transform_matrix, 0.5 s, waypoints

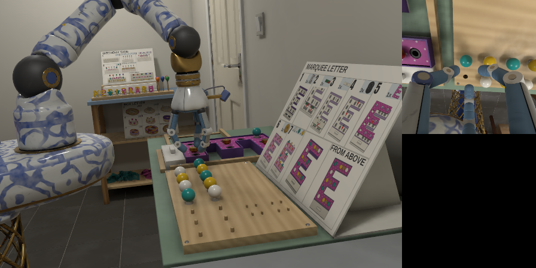R 359 -211 69, 1 0 -100, -76 -65 -1, 36, tips 0 -26 147, 22 13 147, -22 13 147. Base. Camera -128 -1035 304, 51 83 -21, 84 -54 -7
matrix: 0.647 -0.762 0.013 0.359 -0.762 -0.647 0.004 -0.211 0.005 -0.012 -1.000 0.069; gripper: 0.036; thumb: 0.000 -0.026 0.147; index: 0.022 0.013 0.147; middle: -0.022 0.013 0.147
base: 0.000 0.000 0.000

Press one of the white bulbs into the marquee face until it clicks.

matrix: 0.647 -0.762 0.002 0.302 -0.762 -0.647 0.000 -0.235 0.002 -0.002 -1.000 0.052; gripper: 0.035; thumb: 0.000 -0.025 0.147; index: 0.022 0.012 0.147
